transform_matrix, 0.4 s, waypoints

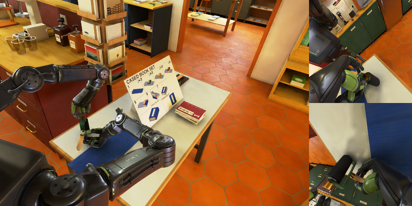R 426 20 50, -38 92 -1, 1 0 -100, 14, tips 15 30 124, 24 59 125, 6 60 124, -10 43 56, -22 41 51. L 491 51 137, -5 2 -100, 90 -43 -6, 29, tips 15 -25 124, 24 -69 125, 7 -69 126, -10 -40 66, -21 -39 60. Base. Camera -120 -442 778, 77 18 -61, 28 -96 7
right matrix: 0.924 0.008 -0.383 0.426 0.383 -0.002 0.924 0.020 0.007 -1.000 -0.005 0.050; gripper: 0.014; thumb: 0.015 0.030 0.124; index: 0.024 0.059 0.125; middle: 0.006 0.060 0.124; ring: -0.010 0.043 0.056; little: -0.022 0.041 0.051
left matrix: 0.433 0.900 -0.052 0.491 0.901 -0.432 0.023 0.051 -0.002 -0.056 -0.998 0.137; gripper: 0.029; thumb: 0.015 -0.025 0.124; index: 0.024 -0.069 0.125; middle: 0.007 -0.069 0.126; ring: -0.010 -0.040 0.066; little: -0.021 -0.039 0.060
base: 0.000 0.000 0.000

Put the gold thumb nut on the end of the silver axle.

right matrix: 0.924 0.006 -0.383 0.426 0.383 0.000 0.924 0.019 0.006 -1.000 -0.002 0.049; gripper: 0.000; thumb: 0.016 0.060 0.112; index: 0.021 0.043 0.119; middle: 0.005 0.048 0.118; little: -0.021 0.041 0.051
left matrix: -0.008 0.998 -0.056 0.492 1.000 0.009 0.004 0.053 0.004 -0.056 -0.998 0.136; index: 0.024 -0.069 0.126; middle: 0.007 -0.068 0.125; little: -0.021 -0.039 0.059
